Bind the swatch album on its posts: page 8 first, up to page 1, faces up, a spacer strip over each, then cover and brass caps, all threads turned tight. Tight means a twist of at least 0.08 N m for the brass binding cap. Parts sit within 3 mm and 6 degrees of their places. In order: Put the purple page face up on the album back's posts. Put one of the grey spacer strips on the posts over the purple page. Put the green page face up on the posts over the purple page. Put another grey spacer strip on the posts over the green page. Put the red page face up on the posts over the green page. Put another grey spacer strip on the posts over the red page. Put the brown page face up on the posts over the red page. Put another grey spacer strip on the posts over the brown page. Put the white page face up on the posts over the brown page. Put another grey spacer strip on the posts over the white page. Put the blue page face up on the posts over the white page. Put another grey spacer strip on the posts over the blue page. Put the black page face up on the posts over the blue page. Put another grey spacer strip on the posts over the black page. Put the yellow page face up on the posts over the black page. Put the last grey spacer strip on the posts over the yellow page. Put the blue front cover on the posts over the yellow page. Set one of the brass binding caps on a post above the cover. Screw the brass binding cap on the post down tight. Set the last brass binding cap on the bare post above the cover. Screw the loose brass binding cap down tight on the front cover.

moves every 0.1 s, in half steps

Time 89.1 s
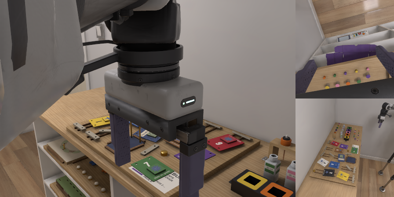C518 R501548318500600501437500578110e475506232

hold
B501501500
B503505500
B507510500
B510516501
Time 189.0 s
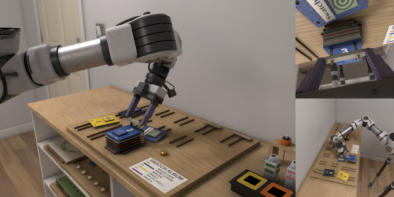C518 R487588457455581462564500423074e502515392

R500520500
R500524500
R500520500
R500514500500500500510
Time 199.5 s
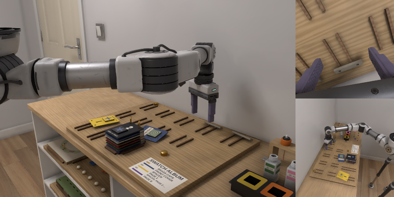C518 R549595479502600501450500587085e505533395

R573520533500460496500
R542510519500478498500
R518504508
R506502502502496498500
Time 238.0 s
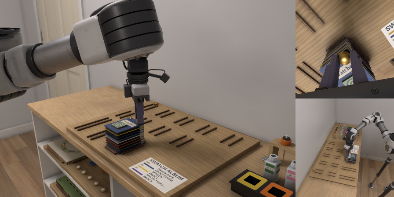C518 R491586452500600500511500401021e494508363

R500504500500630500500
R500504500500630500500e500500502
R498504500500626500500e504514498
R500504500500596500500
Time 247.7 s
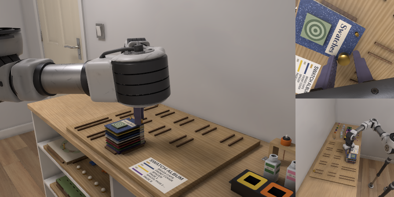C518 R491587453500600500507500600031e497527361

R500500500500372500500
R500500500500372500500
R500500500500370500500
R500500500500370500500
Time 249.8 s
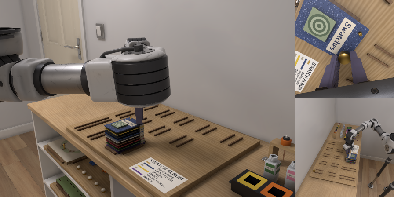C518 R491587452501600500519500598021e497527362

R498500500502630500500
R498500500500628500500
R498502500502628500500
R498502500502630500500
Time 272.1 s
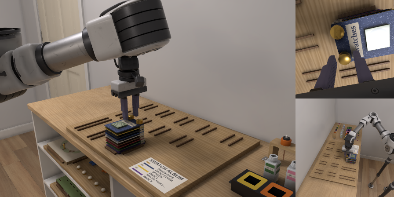C518 R483586461500600500423500436032e497507374

R500500500500454500500
R500500500500406500500
R500500502500380500500e510536494
R500500502500380500500
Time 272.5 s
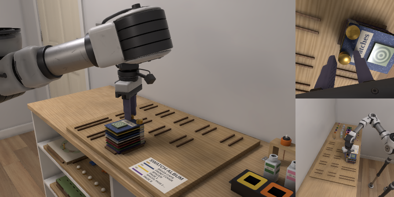C518 R483586461500600500474500403032e498511373

R500500502500380500500
R500500500500380500500
R500500500500380500500
R500500500500380500500
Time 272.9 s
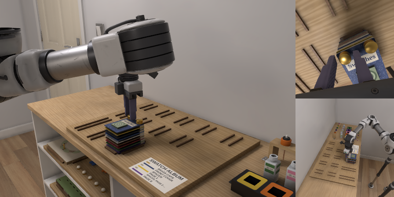C518 R483587462500600500554500416032e499516373

R500500500500380502500
R500500500500378500500
R500500500500378500500
R500500500500380500500e504526498
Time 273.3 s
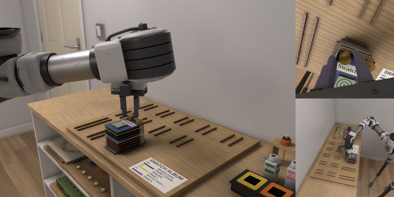C518 R483586462500600500599500484032e500520372

R500500500500380500500
R500500500500380500500
R500500500500380500500
R500500500500380500500
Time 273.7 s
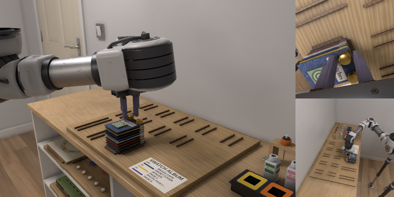C518 R483586461500600500578500562032e501524372

R500500500500380500500
R500500500500378500500
R500500500500378500500
R500500500500380500500e502520500
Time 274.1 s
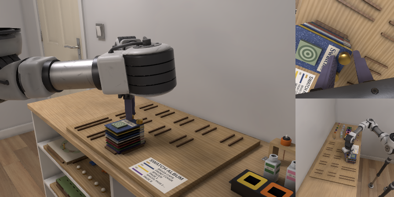C518 R483586461500600500506500600032e501526372

R500500500498380500500
R500500502498380500500
R502500500500380500500
R500500500500380500500
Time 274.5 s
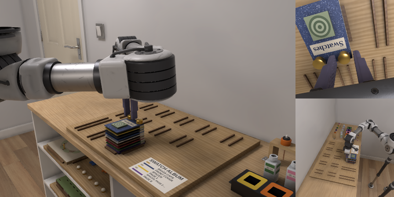C518 R483586462500600500430500572032e501529372

R500500500500380500500
R500500502500386500469e500512502
R500500500500418500500
R500500498500454500500
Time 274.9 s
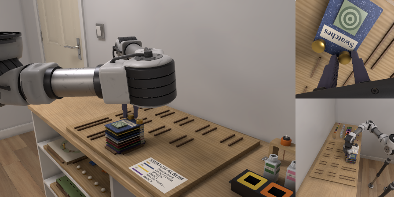C518 R483587462500600500401500513021e501531372

R500498500500482500500
hold
hold
R500498500
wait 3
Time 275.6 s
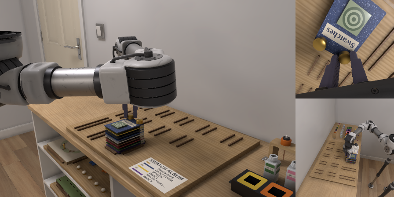C518 R483587462500600500400500508021e501531372

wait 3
R500496500
hold
hold
R500498500
hold
R500498500500526500500
R500498500500574500500
R500498500500612500500
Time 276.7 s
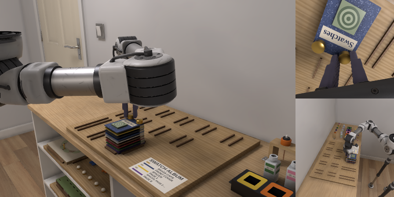C518 R483587462500600500404500529021e501531372

R500498500500628500500
R500498500500630500500
R500498500500630500500
R500498500500630500500
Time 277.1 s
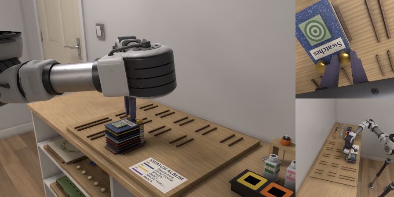C518 R483587461500600500462500593021e501527372

R500498500500630500500
R500498500500630500500
R500498498500628500500e498488496
R500498498500628500500
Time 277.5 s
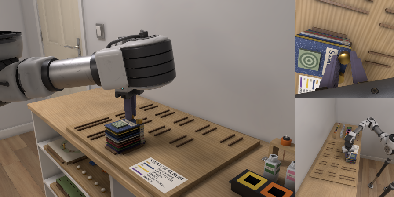C518 R483587461500600500549500587021e500523372

R498498500500630500500
R498498500500630500500
R498498500500630500500
R498498500500630500500
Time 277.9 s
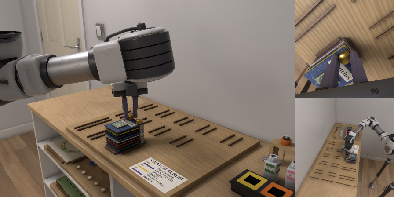C518 R483587461500600500599500516021e499519372

R498498500500630500500
R500498500500630500500
R500498500500630500500
R500498500500630500500
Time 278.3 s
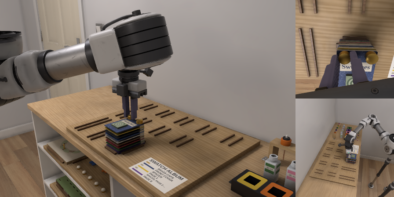C518 R483587461500600500574500433021e498513372

R500498502500628500500
R500498502498628500500e494476508
R500498502498630500500e502506502
R500498500498628498500
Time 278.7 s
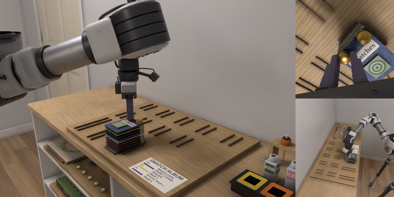C518 R483587462500600500494500400021e497509373

R500498500500622498500e498490500
R500498500500600500510
R500498500500568500500
R500498500498536500500
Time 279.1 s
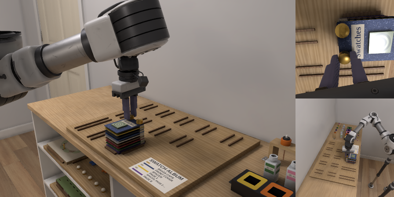C518 R483587462500600501432501427021e496507373

hold
hold
hold
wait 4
R500502500
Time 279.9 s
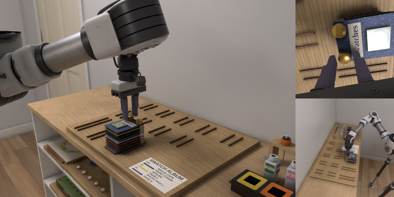C518 R483586462500600500428500431031e496506374

hold
hold
hold
R500500500500452500500
R502500500500402500500
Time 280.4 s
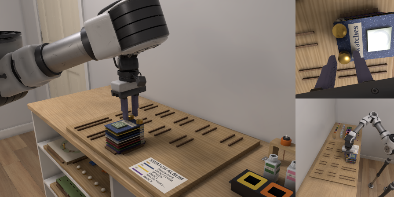C518 R483587462500600500435500424031e497507374

R502500500500374502500
R502500500502372502500
R500500500502370500500
R500500500500370500500
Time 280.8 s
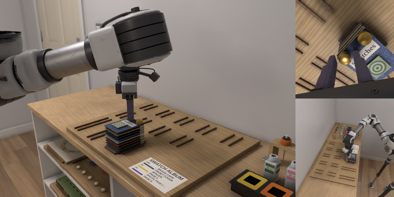C518 R483587462500600500517501401031e498513372

R500500500500370500500e508534496
R500500502500372500500
R500500500500372500500
R500500500500372500500
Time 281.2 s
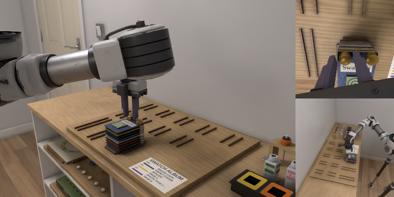C518 R483587462500600500587500451031e500519372

R500500500500370500500
R500500500500370500500
R500500500500372500500
R500500500500372500500
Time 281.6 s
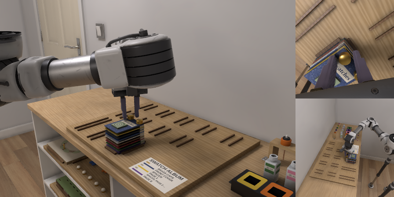C518 R483587462500600500593500538031e500523372

R500500500500372500500
R500500500500370500500e504528498
R500500500500370502500
R500500500500370502500
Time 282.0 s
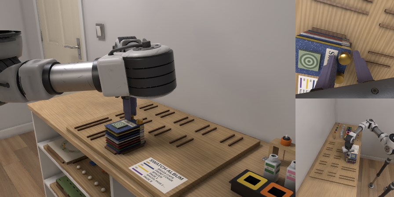C518 R483587461500600500528500596031e501528372

R500500500500372500500
R500500500500372498500
R500500500500372500500
R500500502500372500500
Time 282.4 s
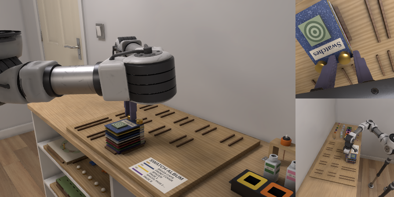C518 R483587461500600500443500582031e501530372

R500500502500372500500
R500500500500378500469e500516502
R500500500500412500500
R500500500500452500500
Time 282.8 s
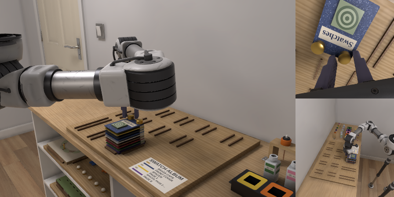C518 R483587462500600500402500518031e501533372

R500496500500482500500
R500500500
hold
hold
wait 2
